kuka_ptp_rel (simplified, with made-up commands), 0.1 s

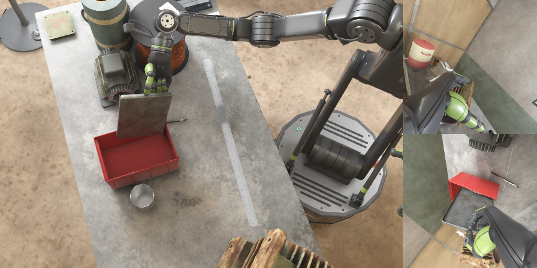R joints -3 44 59 64 85 -85 102, 376 -668 286, 94 31 17, 17 0 -98, 0, tips 20 41 106, 22 54 108, 7 45 63, -10 43 56, -22 42 51. L joints 72 22 -58 141 20 -96 139, 407 -48 551, 40 -86 -31, -91 -41 -4, 96, tips 15 12 123, 21 -106 124, 4 -106 125, -13 -107 122, -28 -104 102. Torso joints 454. Camera 784 -346 1355, -33 -12 -94, -44 90 4

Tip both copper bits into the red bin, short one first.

R: PTP_REL {A1 0.71, A2 0.25, A3 1.22, A4 -3.65, A5 1.86, A6 -1.21, A7 -2.54}
